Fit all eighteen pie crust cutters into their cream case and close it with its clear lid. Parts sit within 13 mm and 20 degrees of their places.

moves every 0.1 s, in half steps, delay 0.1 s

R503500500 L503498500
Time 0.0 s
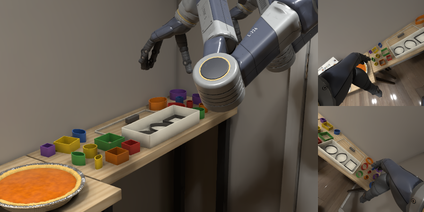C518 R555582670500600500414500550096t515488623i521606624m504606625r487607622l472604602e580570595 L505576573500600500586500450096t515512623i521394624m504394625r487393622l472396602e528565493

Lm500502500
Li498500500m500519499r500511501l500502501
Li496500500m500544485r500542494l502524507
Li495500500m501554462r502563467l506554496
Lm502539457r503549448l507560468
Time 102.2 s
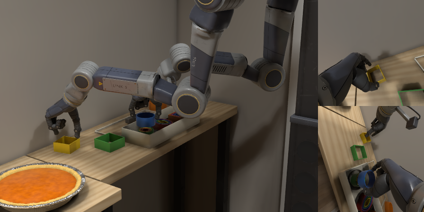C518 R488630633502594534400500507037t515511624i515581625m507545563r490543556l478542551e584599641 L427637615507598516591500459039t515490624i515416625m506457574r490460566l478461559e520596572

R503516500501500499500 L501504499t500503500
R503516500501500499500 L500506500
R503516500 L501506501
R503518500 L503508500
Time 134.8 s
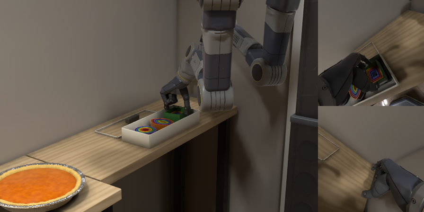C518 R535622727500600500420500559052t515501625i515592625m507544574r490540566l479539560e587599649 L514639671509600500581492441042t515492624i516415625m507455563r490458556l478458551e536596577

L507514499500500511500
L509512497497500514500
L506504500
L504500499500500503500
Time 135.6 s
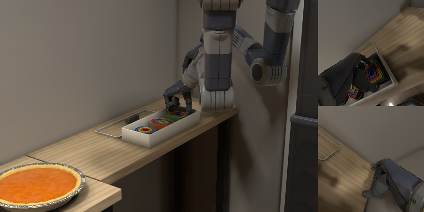C518 R535622727500600500420500559052t515501625i515592625m507544574r490540566l479539560e587599649 L515642671500600499581499441042t515493624i516416625m507455563r490458556l478458551e537596577

Rt500510500i500488500 Lt500501500i500499500r500501500
Rt500510500i500489500 Lt500502500i500498500r500501500
Rt500509500i500488500 Lt500503500i500497500
Rt500509500i500488500 Lt500503500i500497500
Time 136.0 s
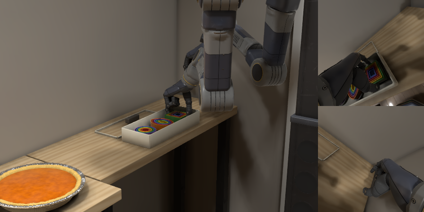C518 R535622727500600500420500559035t515512625i515579625m507544574r490540566l479539560e587599649 L515642671500600498581499441045t515494624i515414625m507455563r490458556l478458551e537596577

Rt500509500i500494500 Lt500502500i500497500m500500502r500500501l500501501
Rt500510500i500496500 Lm500501503r500501502
Rt500502499i500494499l500500499 Ll500500501
Rt500502500i500498500l500501500 Li500498500r500500502l501500501
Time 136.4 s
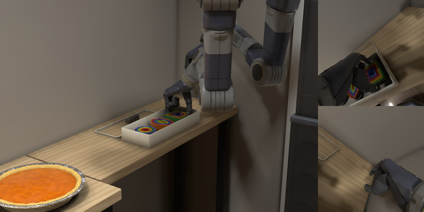C518 R535622727500600500420500560018t515523625i515569626m507544574r490540566l479539560e587599649 L515642671500600498581499441048t515496624i515411625m506456564r490459557l478459551e537596577

Rt500503499i500497499 L499496499l501500501
Rt501508499i501494499m500500498r500500499l500500499 L500476497i500497500
R499498496t500501500i500499500m499500500r500500501l500499500 L499452496l500500501
R489500486t500499501i500503501r500500501 L490434490500502500500i500499500m500500502r500500501l500501501
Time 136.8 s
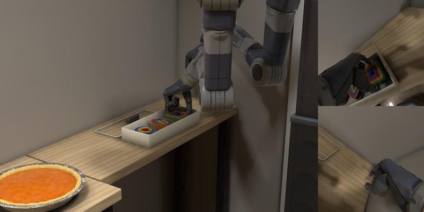C518 R535622727500600500420500559011t515528624i515563625m507544574r490540566l479539559e587599649 L515640671500600498581499442048t515497624i515410625m506456566r490459559l478459553e537596577

R475502472m500500501l500500501 L476430476500504500500i500501500m500500505r500500502l500501504
R452502452 L454448453500506500500t500499500m500500506
R435502437 L435470435500506500500i500501500m500500505r500500502l501501504
R427504432 L424486423500506500500m500500504r500500502
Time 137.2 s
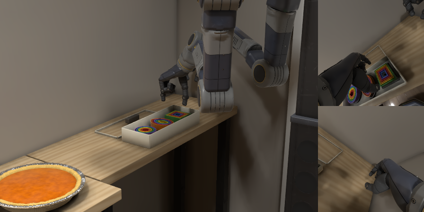C518 R529623722500600500420500559013t515527625i515566626m506544574r490540566l478539560e588599646 L510627666500600499579499439049t515497624i515409625m506456570r490459561l478460556e536597574

R425504430 L424496420501506501500r500500502l500500502
R427504429 L427500420501508501500r500500502l500500502
R428504430 L428500419500508500500r500500502
R427504432 L431500416500506500500
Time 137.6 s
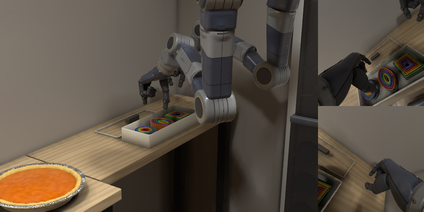C518 R513624706501600500420500560013t515527625i515566626m506544574r490540566l478539560e589599644 L493625649500600499576500435048t515496624i515410625m506456574r490459563l478461559e535599561

R427504432 L433500415500506500500r500501501
R425504430 L435500412500506500500r500501501
R428504430 L438498412500506500500r500501501
R428504430 L441500409500508500500
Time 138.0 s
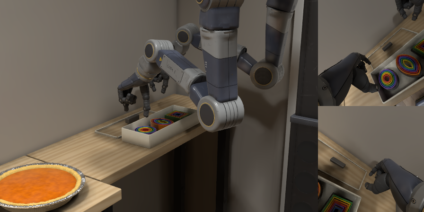C518 R497625691501600500420500560013t515527625i515566626m506544574r490540566l478539560e585599645 L478625631500600499573500432048t515496624i515410625m506456574r490459565l479461560e537600551

R428504433 L443500411501508501500
R435508440499500501500 L450498418501506501500
R447514449 L459498430500506500500
R463530463 L472500449500506500500
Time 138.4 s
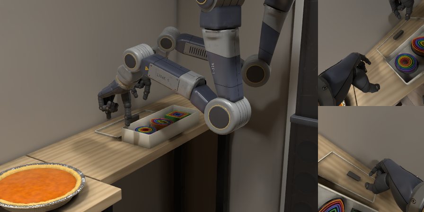C518 R481627677501600500420500560013t515527625i515566626m506544574r490540566l478539560e576597646 L466625611500600501569501428048t515496624i515410625m506456574r490460566l479461560e541599547

R478544477 L485500470499504501500
R493544490 L494500486
R501532499
R503518500
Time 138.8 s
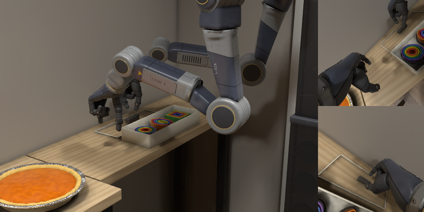C518 R475635671500600500420500560013t515527625i515566626m506544574r490540566l478539560e574596646 L461625604500600500567500426048t515496624i515410625m506456574r490460566l479461560e542599548

hold
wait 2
R503498500
hold
R506498503 L504498501
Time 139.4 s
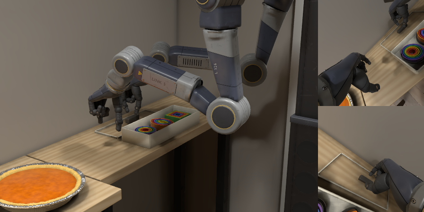C518 R475637671500600500420500560013t515527625i515566626m506544574r490540566l478539560e574596646 L461625604500600500567500426048t515496624i515410625m506456574r490460566l479461560e541599548

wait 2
L503500500
hold
R501500501
R501506501
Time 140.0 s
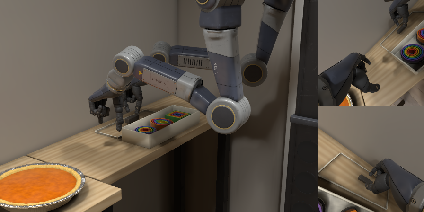C518 R475637672500600500420500560013t515527625i515566626m506544574r490540566l478539560e574596646 L462625604500600500567500426048t515496624i515410625m506456574r490460566l479461560e542599548

R501514501
R501522501
R503528500
R503522500
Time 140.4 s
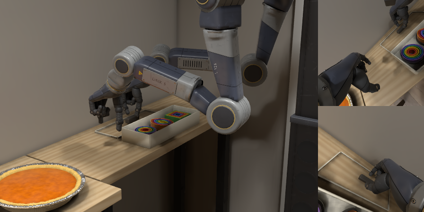C518 R475640672500600500420500560013t515527625i515566626m506544574r490540566l478539560e574596646 L462625604500600500567500426048t515496624i515410625m506456574r490460566l479461560e542599548

R503514500
hold
hold
R501500499
